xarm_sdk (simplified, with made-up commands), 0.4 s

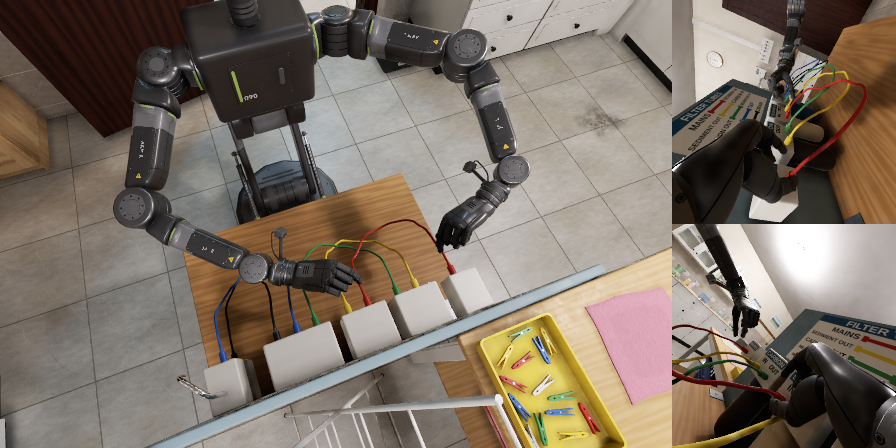R 620 36 222, 48 65 -59, 19 58 79, 21, tips 15 22 124, 15 73 125, 7 43 73, -10 40 65, -22 39 57. L 621 300 228, 53 -30 -79, 4 94 -34, 21, tips 15 -22 124, 15 -72 125, 7 -44 74, -10 -41 63, -22 -39 59. Base. Camera 777 -79 1048, -35 15 -93, 35 94 2
right.set_servo_cartesian([619.7, 36.4, 221.9, 126.6, 9.0, 149.9])
right.set_gripper_position(187)
right.move_thumb(14.8, 21.7, 124.4)
right.move_index(15.0, 72.8, 125.2)
right.move_middle(6.5, 42.7, 72.7)
right.move_ring(-9.6, 39.8, 64.8)
right.move_little(-21.8, 39.4, 57.3)
left.set_servo_cartesian([620.7, 299.8, 228.0, -157.0, 30.6, -170.1])
left.set_gripper_position(186)
left.move_thumb(15.2, -21.9, 124.3)
left.move_index(15.2, -72.1, 125.3)
left.move_middle(6.6, -43.6, 73.9)
left.move_ring(-9.6, -41.3, 62.7)
left.move_little(-21.7, -38.9, 59.3)
base.move(0.0, 0.0, 0.0)

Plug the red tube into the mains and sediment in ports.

right.set_servo_cartesian([560.0, 16.8, 220.8, 126.7, 8.8, 150.1])
right.set_gripper_position(184)
right.move_thumb(15.5, 21.8, 124.2)
right.move_index(15.0, 71.5, 125.3)
right.move_middle(6.5, 42.4, 73.0)
right.move_ring(-9.6, 39.7, 66.5)
right.move_little(-20.8, 39.4, 59.5)
left.set_servo_cartesian([560.5, 300.8, 226.5, -157.0, 30.3, -170.2])
left.move_thumb(15.0, -21.4, 124.3)
left.move_index(15.2, -71.2, 125.4)
left.move_middle(6.6, -43.8, 73.7)
left.move_ring(-10.1, -41.3, 64.5)
left.move_little(-21.5, -39.1, 59.4)
